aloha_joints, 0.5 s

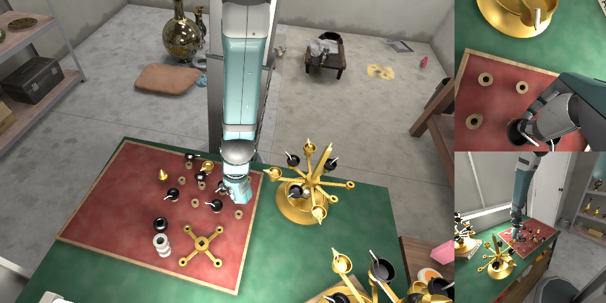R joints -21 97 68 16 -44, 464 142 50, -26 -54 -80, 34 72 -60, 0, tips 15 40 124, 16 56 125, 6 44 70. Torso joints 970. Base. Camera 844 251 700, -61 -19 -77, -33 94 3
[-0.367, 1.689, 1.182, 0.273, -0.762, 0.00, 0.015, 0.040, 0.124, 0.016, 0.056, 0.125, 0.006, 0.044, 0.070, 0.970, 0.000, 0.000, 0.000]

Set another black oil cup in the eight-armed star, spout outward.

[-0.371, 1.557, 1.330, 0.255, -0.758, 0.00, 0.015, 0.043, 0.123, 0.016, 0.052, 0.124, 0.006, 0.044, 0.069, 0.970, 0.000, 0.000, 0.000]
